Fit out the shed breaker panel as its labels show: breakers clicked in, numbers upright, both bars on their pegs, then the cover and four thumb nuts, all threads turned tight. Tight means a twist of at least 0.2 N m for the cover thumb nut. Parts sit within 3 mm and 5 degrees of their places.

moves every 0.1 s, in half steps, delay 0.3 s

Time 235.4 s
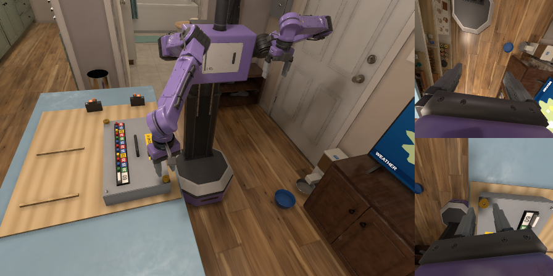C541 R479654375500600500417501444040e497568451 L589611489500600500595500531094e650567546

hold
hold
hold
B502500502
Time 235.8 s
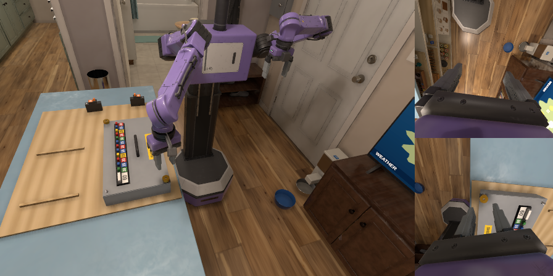C541 R479647375500600500417500444040e497565453 L589611489500600500595500531094e650567546

B510500508
B521500518
B533501528
R507506492 B543501537
B553502545
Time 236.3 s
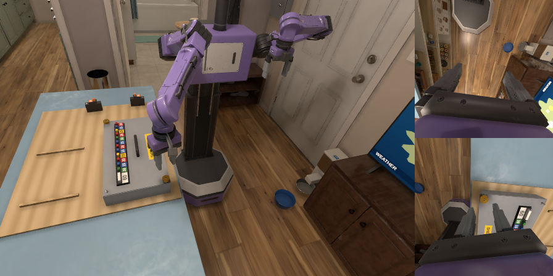C541 R480647375500600500418500443040e498565451 L589611489500600500595500531094e650567546

B561503551
R503500499500498500500 L502500501 B566503557
B570504558
B572504560
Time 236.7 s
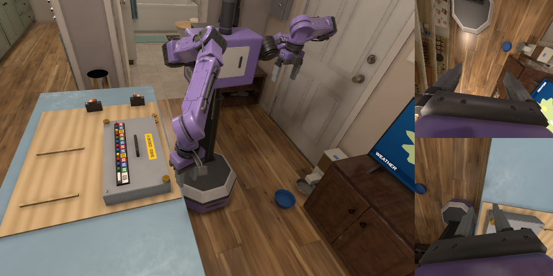C541 R502647356500600500423500436040e513565435 L600611481500600500592500540094e655567543

B573504561
B570504558
R502498501 B567504556
B561503551
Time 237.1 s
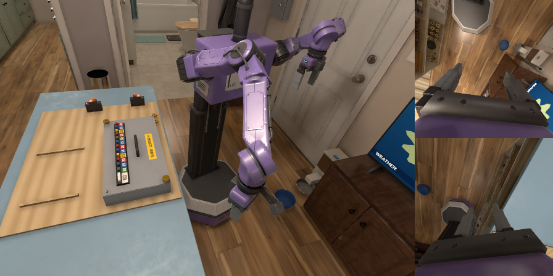C541 R544647330500600500436500423040e542565410 L620611469500600500584500555094e664567540

R499496504 B553503544
B544502537
B534502528
R493496502 B523501517
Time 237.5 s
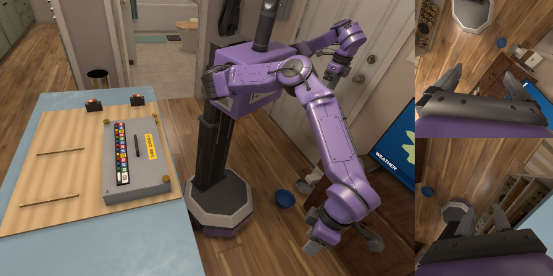C541 R589647311500600500449500414040e573565390 L642611461500600500574500567094e673568538

R491498501 L496498501 B511501508
B503501499
R493496502501502498500 B502501491
B505501483
